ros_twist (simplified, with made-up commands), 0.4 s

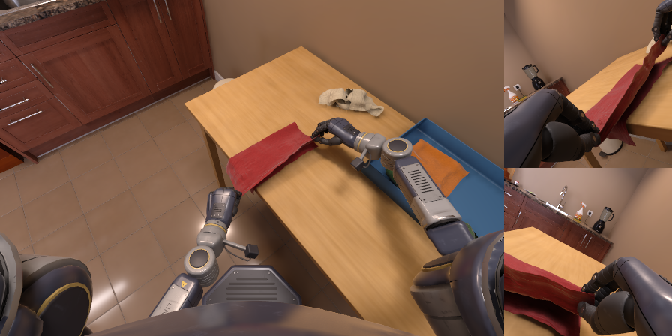R 561 -221 920, 32 45 -83, 71 47 52, 0, tips 18 46 122, 23 58 126, 3 53 125, -13 49 121, -27 51 109. L 360 45 893, 53 -21 -82, -84 2 -55, 0, tips 20 -46 124, 23 -55 127, 5 -42 123, -13 -47 122, -28 -49 110. Base. Head 0 60. Camera 99 -2 1521, 50 0 -87, 0 -100 0

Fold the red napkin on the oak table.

right_twist: {linear: {x: -0.071, y: -0.014, z: 0.089}, angular: {x: -0.10, y: 0.09, z: -0.31}}
right_gripper: {position: 0.000}
right_thumb: {thumb_x: 0.000, thumb_y: 0.000, thumb_z: 0.000}
right_index: {index_x: 0.000, index_y: 0.000, index_z: 0.000}
right_middle: {middle_x: 0.000, middle_y: 0.000, middle_z: 0.000}
right_ring: {ring_x: 0.000, ring_y: 0.000, ring_z: 0.000}
right_little: {little_x: 0.000, little_y: 0.000, little_z: 0.000}
left_twist: {linear: {x: -0.058, y: 0.034, z: 0.037}, angular: {x: 0.08, y: -0.06, z: -0.15}}
left_gripper: {position: 0.000}
left_thumb: {thumb_x: 0.000, thumb_y: 0.000, thumb_z: 0.000}
left_index: {index_x: 0.000, index_y: 0.000, index_z: 0.000}
left_middle: {middle_x: 0.000, middle_y: 0.000, middle_z: 0.000}
left_ring: {ring_x: 0.000, ring_y: 0.000, ring_z: 0.000}
left_little: {little_x: 0.000, little_y: 0.000, little_z: 0.000}
cmd_vel: {linear: {x: 0.000, y: 0.000}, angular: {z: 0.000}}
head: {pan: 0.00, tilt: 0.00}
